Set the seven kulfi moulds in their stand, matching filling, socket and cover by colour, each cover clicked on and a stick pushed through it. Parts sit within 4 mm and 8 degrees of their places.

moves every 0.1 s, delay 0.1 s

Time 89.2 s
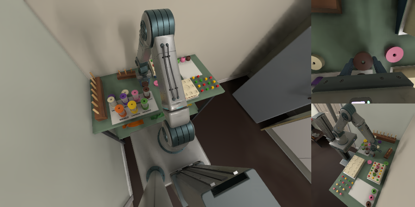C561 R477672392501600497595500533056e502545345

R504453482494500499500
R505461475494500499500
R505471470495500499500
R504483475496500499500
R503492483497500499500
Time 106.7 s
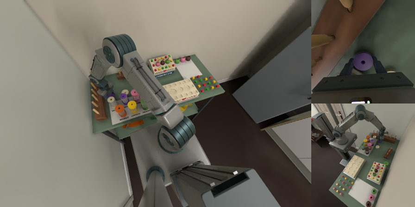C561 R410678364500600500544500590057e468559338

R508453497498503496500
R513454495498503496500
R523459492498503495500
R530467488499503495500
R535481486499503496500
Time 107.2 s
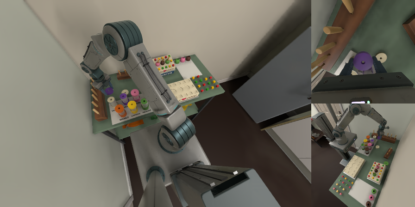C561 R416655362507600497548499588057e476546331

R537493486498502496500
R529499490498501497500
R517500493499501498500
R507500497
R502501499
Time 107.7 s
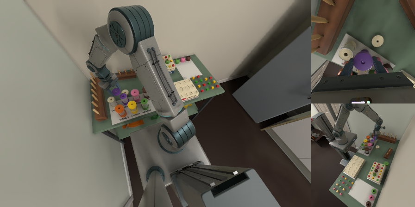C561 R431650356512599495551498586057e484537326

hold
hold
hold
R508504497
R516508495
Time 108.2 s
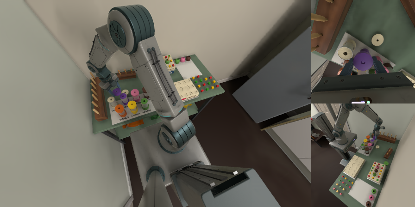C561 R432651355513599495551498586057e484537326

R520510493
R519511493
R515509494
R511506496500500501500
R506503498503500507500
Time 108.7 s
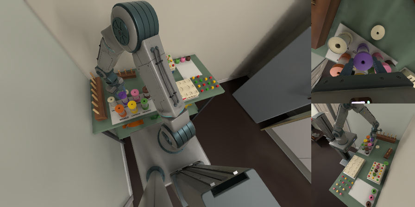C561 R441656352512599495551498586057e487535325

R502503499505500512500
R500504499504500510500
R499506501
R498506501
R499504500500500500511
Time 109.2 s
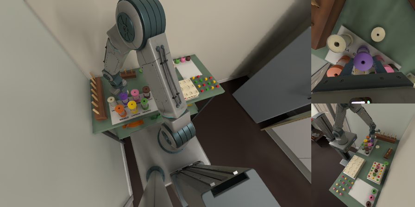C561 R442658352500600500552500586057e491532324

R500504500500500500500
hold
hold
R500497499
R500489500
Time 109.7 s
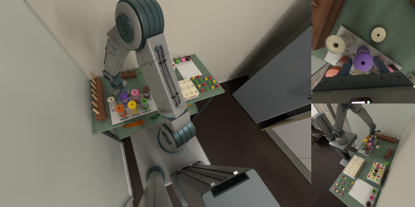C561 R441659352500600500552500586068e490533325

R500481500
R501484500
hold
hold
R500500500500500500468
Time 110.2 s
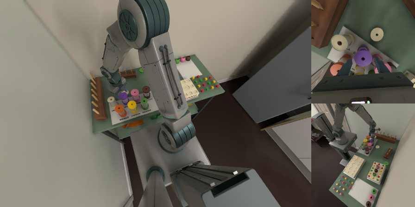C561 R442654352500600500552500586068e493530322

hold
hold
hold
R500501500
R500505500
R500510500
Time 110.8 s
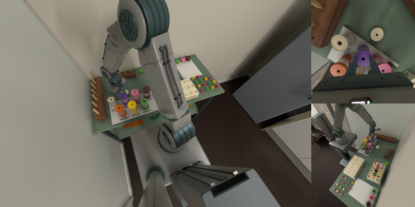C561 R442654352500600500552500586036e493530322

R500513500
R500515500
R500516500
hold
hold
R500507500
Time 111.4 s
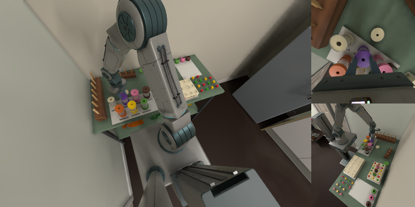C561 R441656353499600500552500586036e491531324

R500498502500500499538
R498489508500502500500
R496481518500503500500
R493486533500504500500
R490499543500506500500
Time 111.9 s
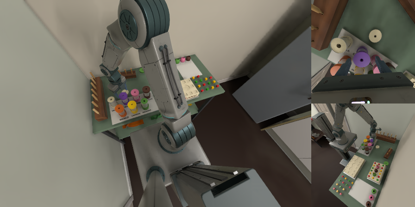C561 R441651356500600500554500584074e493530323

R490518543500507500500
R492532534500506500500
R495541521500506500500
R498542512501505500500
R499532505501504500500
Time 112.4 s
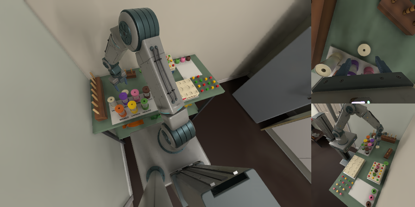C561 R436662374500600499563501578074e487542335

R499520501
R500510500
hold
hold
hold
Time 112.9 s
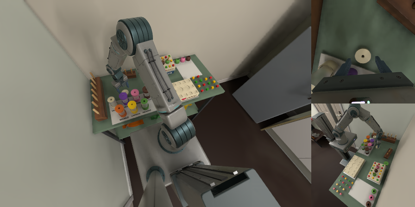C561 R436672375500600500565500576074e483548339

hold
R500507500500501500500
R500515500
R500520500
R500520500
R500516499
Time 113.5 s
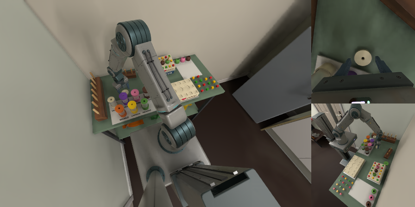C561 R436677375500600500566500575074e481551341

R500510500
R500505500
hold
hold
R500500500500500501476
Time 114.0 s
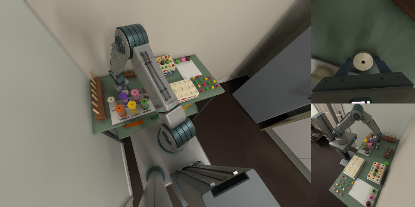C561 R436682375500600500566500575074e479554342

hold
R501500500500500500500
R500500500
hold
R500500500500500500490
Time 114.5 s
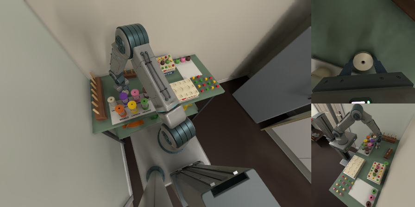C561 R436682375500600500566500575057e480554343

hold
hold
R500491500
R500480499499499500500
R499466497498497499500
R496457494497495498500
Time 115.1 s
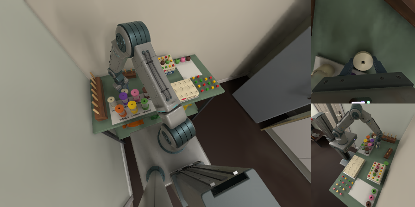C561 R436676375500600499565501576057e481552342

R490453489496495498500
R484456482496495498500
R477466475496494498500
R471476468495494498500
R469484467496495498500
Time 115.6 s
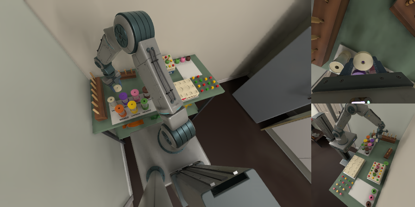C561 R428655366504600493557504582057e484542334

R471489469497496499500
R479493477497497499500
R487496486498498499500
R494499494499499500500
R498500498
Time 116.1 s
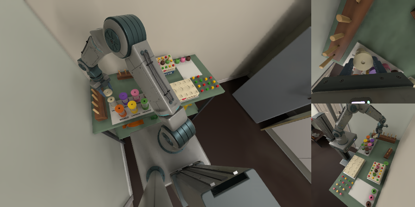C561 R416650354507599488552507585057e478543329

hold
hold
hold
hold
R504504494
R508509487
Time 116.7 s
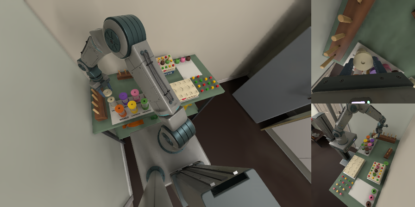C561 R416651353506599488552507585057e478543329

R511512482
R510512482
R508509485e503498499
R506505490501500500500
R504504495506500503500
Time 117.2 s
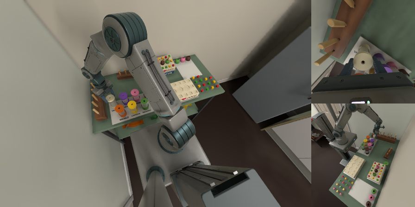C561 R421656345507599488552507585057e479541328

R501504498512499507500
R500504500
R499505501503500502500
R499506502
R500504501501500500510
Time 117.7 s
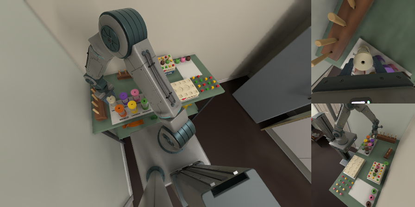C561 R421659345500600500552500586057e480537323

R500503500
R500502500500500500500
hold
R501497500
R500489500
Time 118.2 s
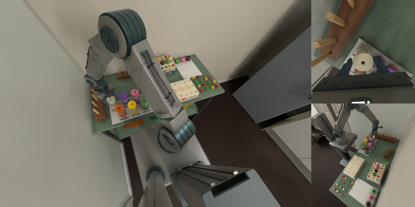C561 R421659345500600500552500586067e479538323

R500481500
R500484500
R500493501
hold
hold
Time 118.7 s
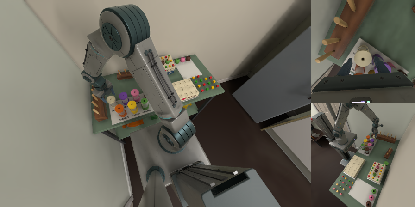C561 R421653345500600500552500586067e482535321

R500500499500500500469
hold
R500500500
hold
R501501500
R500505500
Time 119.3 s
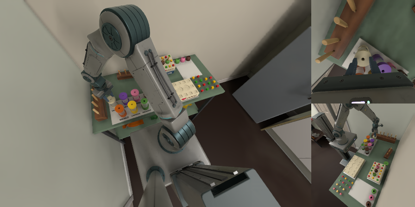C561 R421653345500600500552500586036e481535321

R500509500
R500513500
R501515500
R501516500
hold
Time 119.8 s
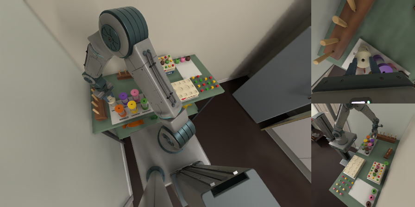C561 R420655345499600500552500586036e479536322

hold
R501506500
R502495502500501499538
R507483514502506500500
R513473527504512501500
R519477540504517502500
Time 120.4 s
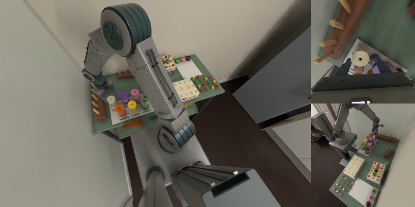C561 R423651349500600502556499583074e483535321

R522487549505518502500
R524494553505519502500
R525498552505519502500
R525500553505519501500
R525500553505518501500
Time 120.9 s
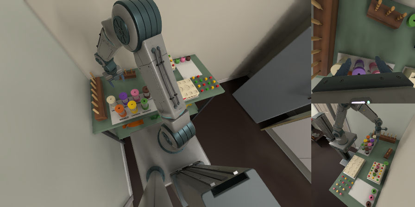C561 R435646374498599510581495559074e489533323

R525500553505518502500
R525500552505518502500
R525501552505519501500
R525501552506519501500
R525501553506518502500
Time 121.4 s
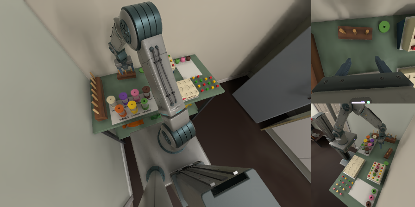C561 R448646403501598519596494527074e490538332

R525502553505518502500
R525507552505518501500
R524513550506518501500
R523522546506518502500
R521531541505519502500
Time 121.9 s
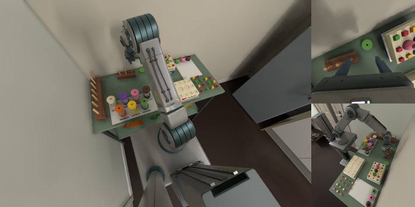C561 R461650430506596527600495494074e489548343

R515540531505518502500
R509543520505516501500
R504535509504512501500
R502523503503508501500
R500510500
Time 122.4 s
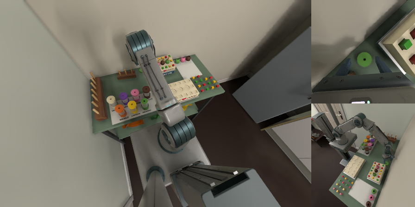C561 R468669442512594531594500466074e484565353

R500504499
hold
hold
hold
R501507499
R503515497
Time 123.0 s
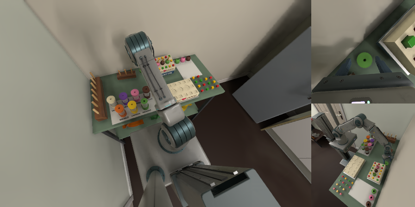C561 R468671442512594532593500464074e483567353

R503520498
R501520499
R500516499
R500510500
R500505500
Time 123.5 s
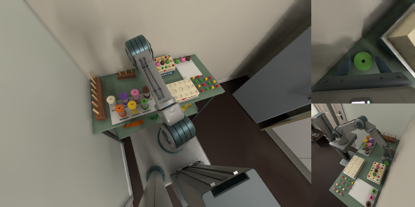C561 R468679441512594532593500464074e481571355

R500502500
hold
R500500500500500500476
hold
hold
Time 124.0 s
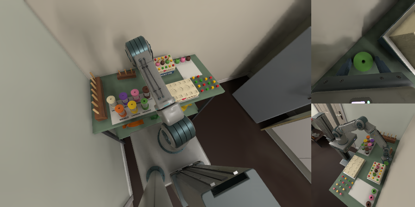C561 R468681441512594532593500464057e481572356

hold
hold
R501500500500500500490
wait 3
R500489499500501500500
R500477497499502500500
R502465486498505500500
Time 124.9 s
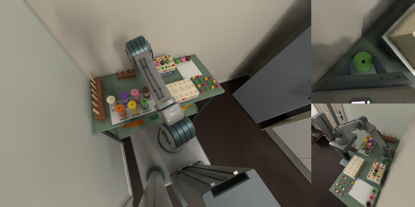C561 R469679441512594532593500464057e481571355

R505460474498507500500
R506462461498508500500e503457472
R508469453498509500500
R509477449497509500500
R509481446497509500500
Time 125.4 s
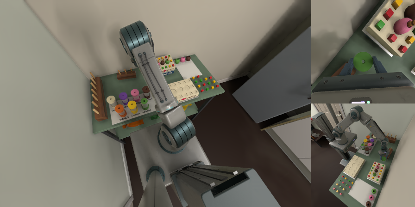C561 R471661426515595528588500453057e482552343

R510484445497508500500
R510486444497508500500
R510488444497509500500
R509488444497509500500
R509488444497509500500
